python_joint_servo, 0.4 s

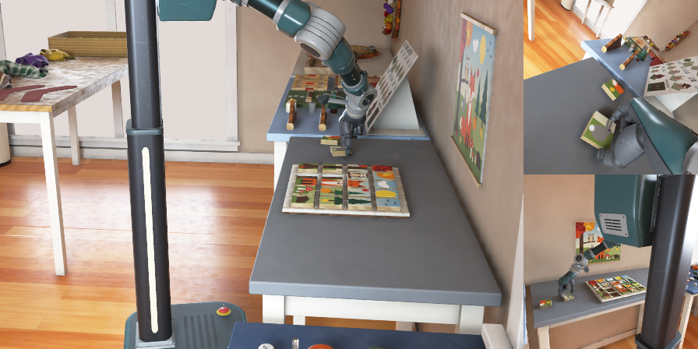R joints 61 25 -105 71 110 -28 -60, 496 14 17, 0 1 -100, 10 99 1, 32, tips 15 14 124, 15 78 125, 7 44 66, -9 40 59, -21 40 53. Torso joints 856. Base. Camera -55 -1941 589, 14 94 -31, 99 -15 0
arm.servo_j([1.057, 0.444, -1.837, 1.233, 1.912, -0.496, -1.039])
arm.gripper.move(0.032)
arm.move_thumb(0.015, 0.014, 0.124)
arm.move_index(0.015, 0.078, 0.125)
arm.move_middle(0.007, 0.044, 0.066)
arm.move_ring(-0.009, 0.040, 0.059)
arm.move_little(-0.021, 0.040, 0.053)
torso.move(0.856)
base.move(0.000, 0.000, 0.000)

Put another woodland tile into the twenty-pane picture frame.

arm.servo_j([1.127, 0.483, -1.874, 1.332, 1.858, -0.488, -0.922])
arm.gripper.move(0.017)
arm.move_thumb(0.015, 0.024, 0.123)
arm.move_index(0.016, 0.067, 0.124)
arm.move_middle(0.007, 0.045, 0.063)
arm.move_ring(-0.010, 0.041, 0.057)
arm.move_little(-0.021, 0.041, 0.051)
